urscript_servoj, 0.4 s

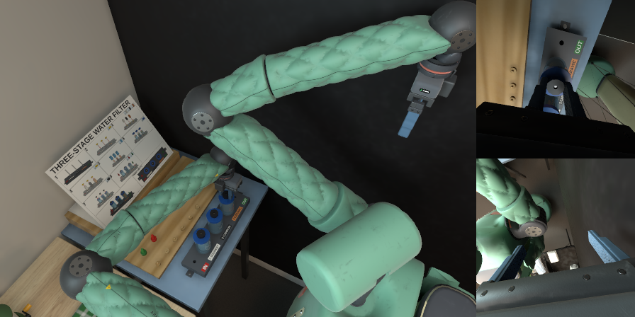R joints 124 -12 23 125 14 110 27, 103 -365 1522, 0 0 -100, 0 -100 0, 110. L joints 96 4 -92 106 -85 86 -164, 550 -255 1014, 0 0 -100, -100 -6 0, 28. Torso joints 652. Base. Camera 133 316 2059, 34 -54 -77, -86 -51 -2
servoj([2.1659, -0.2021, 0.3976, 2.1881, 0.2358, 1.9238, 0.4701]) # right
rq_move(0) # right
servoj([1.6738, 0.0670, -1.6136, 1.8583, -1.4919, 1.5082, -2.8653]) # left
rq_move(189) # left
set_torso([0.652])
set_base([0.000, 0.000, 0.0000])

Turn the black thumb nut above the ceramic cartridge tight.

servoj([2.1654, -0.2014, 0.3985, 2.1880, 0.2367, 1.9239, 0.4704]) # right
servoj([1.6739, 0.0662, -1.6141, 1.8563, -1.4905, 1.5093, -2.8584]) # left
rq_move(154) # left
set_base([0.000, 0.000, -0.0003])
